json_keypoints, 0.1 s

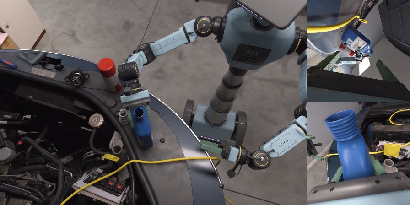R 560 -389 1323, 74 43 -51, 50 -87 0, 62. L 576 -131 1293, -3 -100 1, 43 0 90, 110. Camera 863 -207 2163, -43 -17 -89, -28 96 -5
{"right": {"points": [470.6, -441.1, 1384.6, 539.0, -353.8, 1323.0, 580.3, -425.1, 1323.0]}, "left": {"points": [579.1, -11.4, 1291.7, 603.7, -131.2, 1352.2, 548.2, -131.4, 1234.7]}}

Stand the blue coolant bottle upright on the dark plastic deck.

{"right": {"points": [470.6, -441.1, 1378.4, 541.4, -357.9, 1316.8, 578.0, -421.0, 1316.8]}, "left": {"points": [579.1, -11.2, 1291.7, 603.7, -131.0, 1352.2, 548.2, -131.3, 1234.7]}}
